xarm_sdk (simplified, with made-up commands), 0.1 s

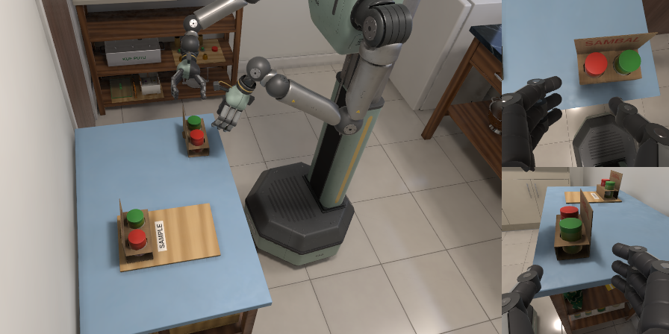R 545 -180 884, 28 90 -33, 96 -26 11, 87, tips 0 -64 146, 23 41 146, 0 41 146, -23 41 147. L 492 74 975, 46 -10 -88, -28 -96 -3, 59, tips 0 39 145, 23 -37 146, 0 -37 147, -23 -37 147. Base. Camera 859 1120 2007, -29 -59 -75, -94 34 9
right.set_servo_cartesian([544.7, -180.2, 884.0, 161.9, -69.5, 91.7])
right.set_gripper_position(585)
right.move_thumb(0.0, -63.6, 145.8)
right.move_index(23.0, 40.9, 146.4)
right.move_middle(0.0, 40.8, 146.3)
right.move_ring(-23.0, 40.6, 146.6)
left.set_servo_cartesian([491.7, 74.3, 974.9, -178.0, -27.9, -17.2])
left.set_gripper_position(394)
left.move_thumb(0.0, 38.8, 144.9)
left.move_index(23.0, -37.1, 146.4)
left.move_middle(0.0, -37.4, 146.9)
left.move_ring(-23.0, -37.3, 146.6)
base.move(0.0, 0.0, 0.0)

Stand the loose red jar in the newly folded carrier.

finish()
